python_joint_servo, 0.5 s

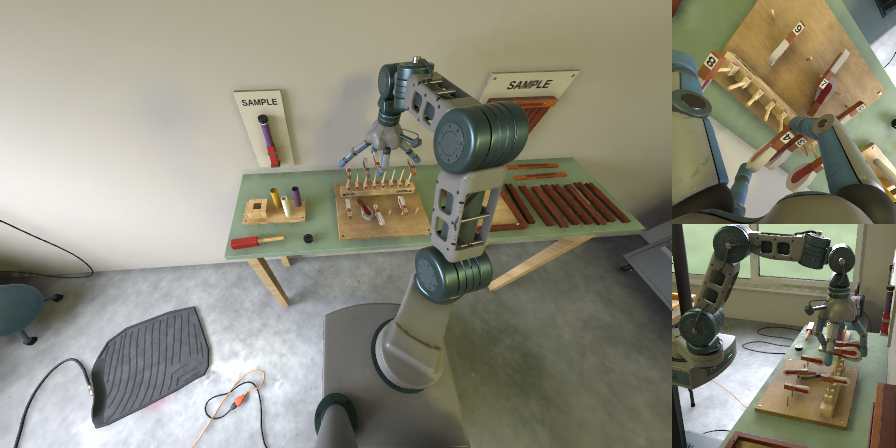R joints 30 -44 18 86 -1 75 -79, 595 16 139, 1 1 -100, -7 100 1, 160, tips 0 -126 136, 24 0 161, 0 124 138, -82 0 159. Torso joints 518. Base. Camera 12 162 645, 57 0 -82, -1 -100 0
arm.servo_j([0.530, -0.775, 0.313, 1.502, -0.019, 1.316, -1.380])
arm.gripper.move(0.160)
arm.move_thumb(0.000, -0.126, 0.136)
arm.move_index(0.024, 0.000, 0.161)
arm.move_middle(0.000, 0.124, 0.138)
arm.move_ring(-0.082, 0.000, 0.159)
torso.move(0.518)
base.move(0.000, 0.000, 0.000)

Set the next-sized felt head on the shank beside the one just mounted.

arm.servo_j([0.544, -0.794, 0.320, 1.524, -0.016, 1.280, -1.374])
arm.move_index(0.015, 0.000, 0.158)
arm.move_middle(0.000, 0.126, 0.136)
arm.move_ring(-0.069, 0.000, 0.161)
torso.move(0.519)
